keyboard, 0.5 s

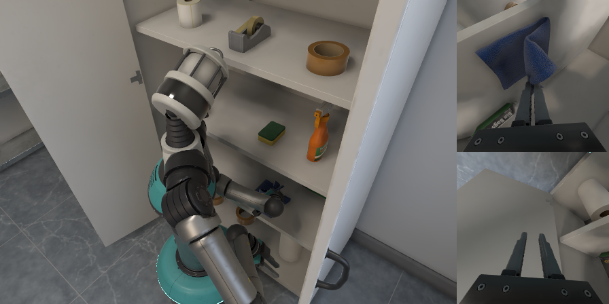R 116 1082 524, 56 82 -11, 16 2 99, 25. L 146 1098 877, 11 61 79, -61 -58 53, 5. Camera 1170, -3 70 72, 100 4 0

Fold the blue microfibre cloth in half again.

L> d13 f4 s14 i7 e1 j8 x5
